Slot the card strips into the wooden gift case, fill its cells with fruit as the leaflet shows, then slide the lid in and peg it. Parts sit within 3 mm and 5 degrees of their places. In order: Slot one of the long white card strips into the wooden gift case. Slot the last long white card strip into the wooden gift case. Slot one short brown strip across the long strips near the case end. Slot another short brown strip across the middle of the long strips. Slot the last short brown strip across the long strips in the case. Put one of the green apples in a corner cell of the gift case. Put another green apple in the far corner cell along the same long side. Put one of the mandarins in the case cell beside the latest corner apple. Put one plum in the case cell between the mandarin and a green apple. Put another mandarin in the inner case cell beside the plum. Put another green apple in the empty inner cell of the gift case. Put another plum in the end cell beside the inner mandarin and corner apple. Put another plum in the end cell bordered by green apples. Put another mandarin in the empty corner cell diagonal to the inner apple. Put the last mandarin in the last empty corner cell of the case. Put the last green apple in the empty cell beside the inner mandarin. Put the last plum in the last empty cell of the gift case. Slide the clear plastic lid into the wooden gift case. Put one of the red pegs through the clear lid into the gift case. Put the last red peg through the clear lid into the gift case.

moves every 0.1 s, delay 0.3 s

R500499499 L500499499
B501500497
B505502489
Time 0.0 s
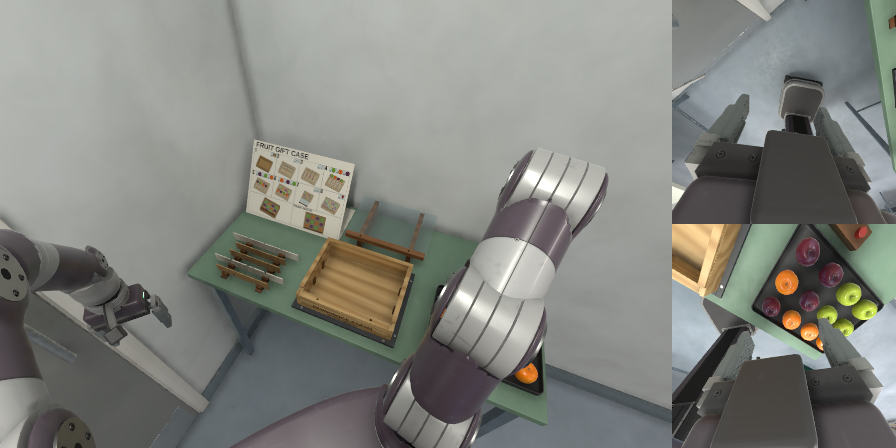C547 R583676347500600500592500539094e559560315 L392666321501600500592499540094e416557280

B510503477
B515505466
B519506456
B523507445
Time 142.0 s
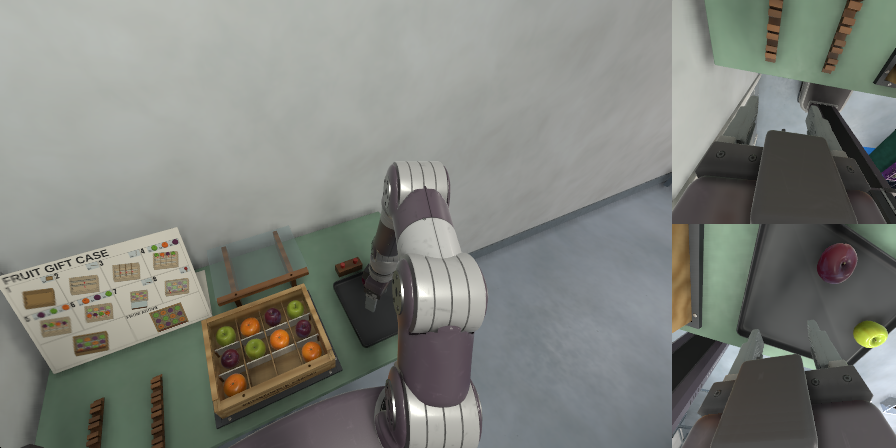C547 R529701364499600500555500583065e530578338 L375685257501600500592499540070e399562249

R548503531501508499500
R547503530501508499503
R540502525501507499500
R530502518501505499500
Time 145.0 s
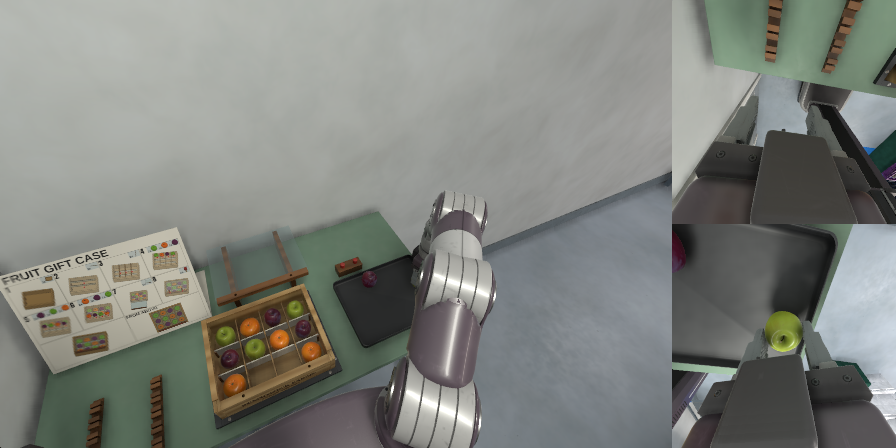C547 R567711388500600501573499569051e553599345 L375685256501600499592500540070e399562249

R456487471
R454495470
R453499468
R453500468
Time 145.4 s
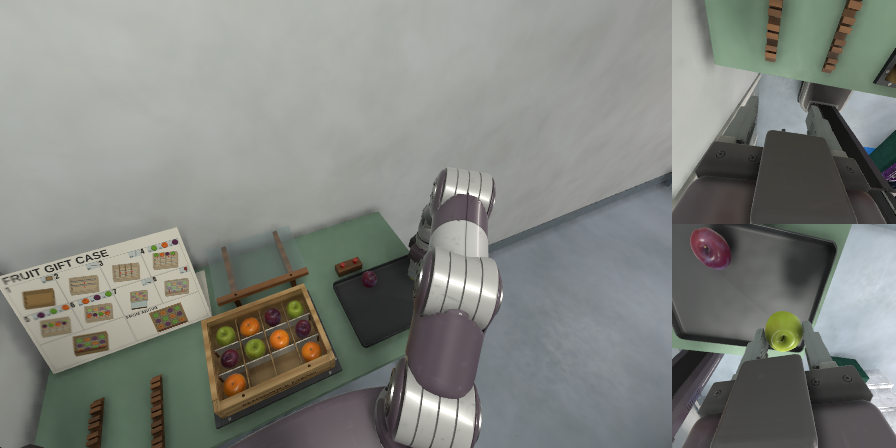C547 R559695383501600501573499569051e547582340 L375685256501600500592500540070e399562249

R453500469
R453500469
R453500469
R453500468
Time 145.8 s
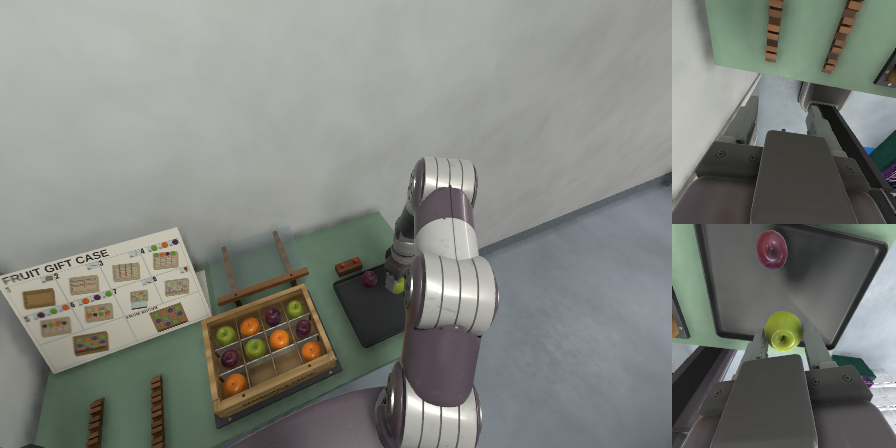C547 R540694371501600501573499569051e536575336 L375685257501600499592500540070e400562249

R453499469
R453500469
R453500469
R454500469
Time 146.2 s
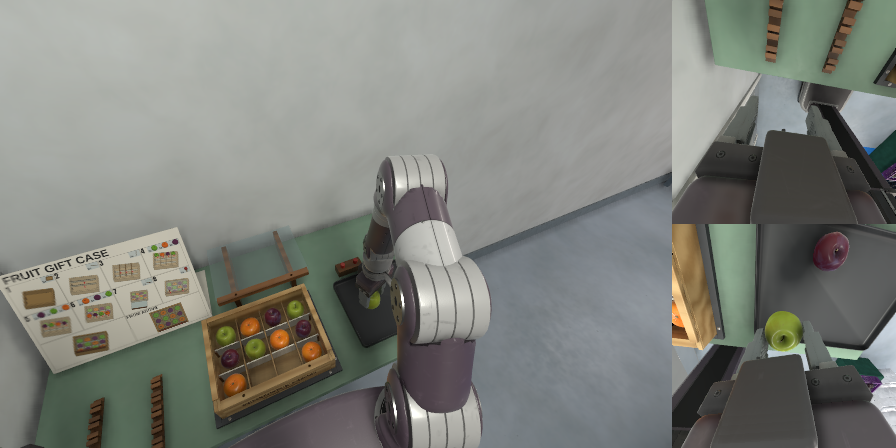C547 R520695359501600501572499569051e523572332 L375685257501600500592499540070e400562249

R454500469
R453500469
R453500469
R454500469
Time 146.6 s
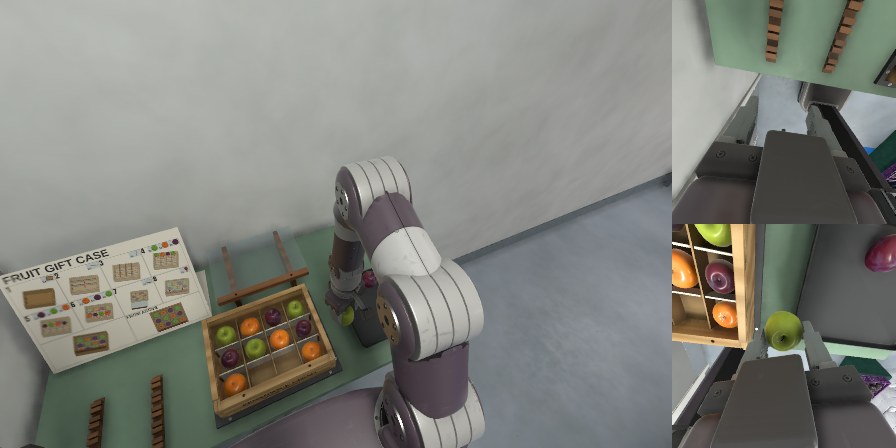C547 R501695347501600501573499569051e509570327 L375685257501600500592499540070e400562250

R454500469
R455500471
R462500475499500501500
R472500481
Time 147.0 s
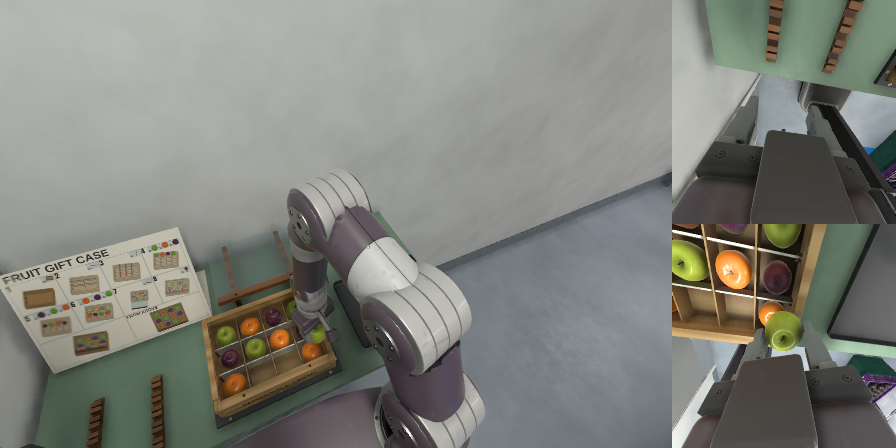C547 R481695334501600501572498569051e494570318 L375685257501600500592499540070e400562250

R486500490
hold
hold
hold
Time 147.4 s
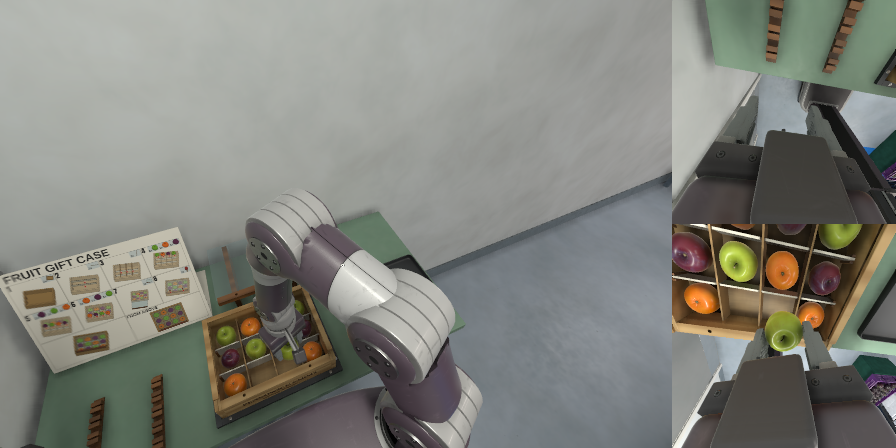C547 R466695324501600501573499569051e484571310 L376685257501600500592499540070e400562250

R500511499
R500523499
R501532500
R501534501
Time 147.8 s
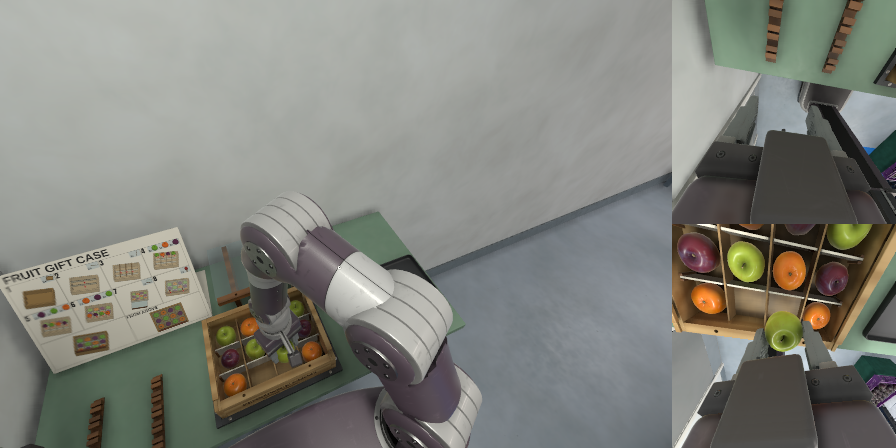C547 R464695323500600500573500569051e483572309 L375685257501600500592499540070e400562250

R502529500
R502518499
R501508499
R501502499500500500510
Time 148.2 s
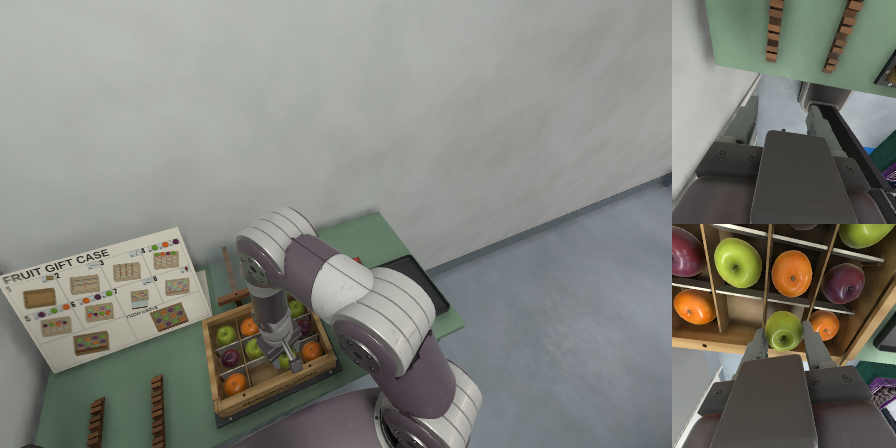C547 R464708324501600500572500569051e479582313 L375685257501600500592499540070e400562250

R501500500500500500505
hold
hold
R501497499
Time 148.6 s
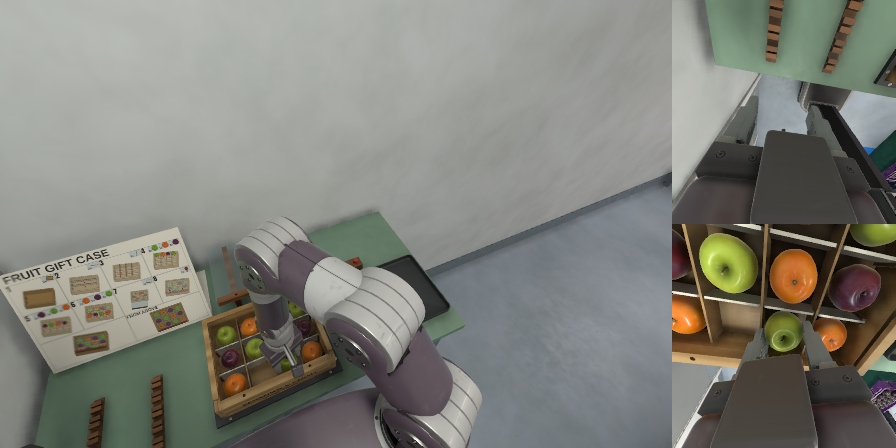C547 R464713323500600500573500569056e477587314 L376685257501600500592499540070e400562250

R502486499
R503475501
R510468509
R519469519
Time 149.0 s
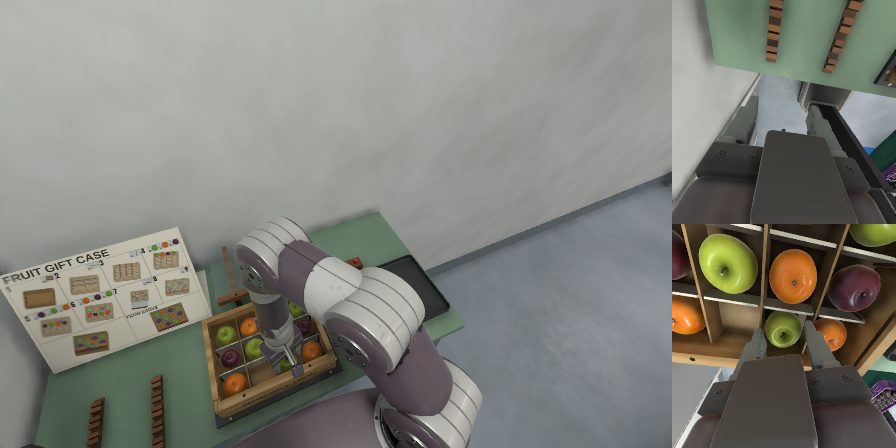C547 R464713323500600500573500569056e477587314 L376685257501600500592499540070e400562250

R529480529
R535494536500500500503
R537502540
R537503540
